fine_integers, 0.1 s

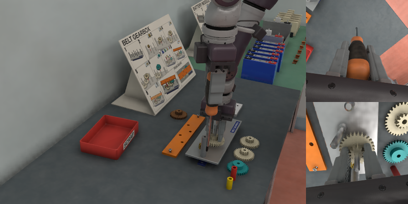R 372 111 918, 1 0 -100, -100 -9 -1, 26. L 322 356 1181, 0 -1 -100, -53 85 0, 30. Base. Camera 127 1055 1541, 38 -79 -47, -90 -45 2
37216,11088,91844,-23085,21191,-61,2570,32237,35584,118123,8630,-30162,68,2984,0,0,0

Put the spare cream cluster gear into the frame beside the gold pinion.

37253,11089,91357,-23069,21180,-75,0,32249,35583,118142,8630,-30159,76,2072,8,-11,-2
